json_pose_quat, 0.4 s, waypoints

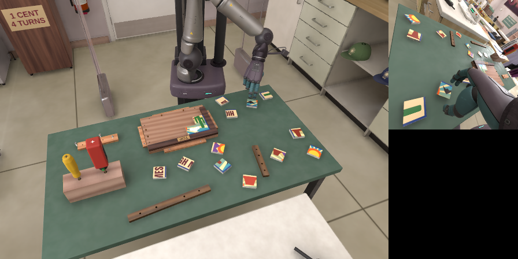R 254 290 911, -3 1 -100, 93 -37 -3, 58, tips 15 10 124, 24 83 126, 6 83 125, -10 40 66, -21 39 59. Base. Camera 1212 -4 1675, -69 1 -73, 2 100 0
{"arm": {"position": [0.254, 0.290, 0.911], "rotation": [0.010, -0.828, -0.561, 0.009], "gripper": 0.058, "thumb": [0.015, 0.010, 0.124], "index": [0.024, 0.083, 0.126], "middle": [0.006, 0.083, 0.125], "ring": [-0.010, 0.040, 0.066], "little": [-0.021, 0.039, 0.059]}, "base": [0.000, 0.000, 0.000]}

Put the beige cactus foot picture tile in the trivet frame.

{"arm": {"position": [0.220, 0.352, 0.906], "rotation": [-0.002, -0.626, -0.780, 0.002], "thumb": [0.015, 0.009, 0.124], "middle": [0.007, 0.083, 0.125], "ring": [-0.010, 0.041, 0.066]}}
